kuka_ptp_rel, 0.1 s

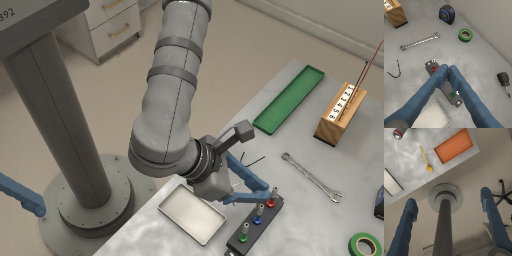R joints 116 61 -100 107 -116 122 -154, 476 -329 307, 0 0 -100, -36 -93 0, 124. L joints 96 -7 -117 60 -145 105 -98, 703 29 163, 51 49 -71, 70 -72 0, 0. Camera 815 -299 775, -40 47 -79, 77 64 0

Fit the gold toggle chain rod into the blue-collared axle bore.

L: PTP_REL {A1 0.16, A2 -0.18, A3 -0.52, A4 -0.26, A5 0.72, A6 -0.54, A7 0.21}
L: GRIP(0.3)
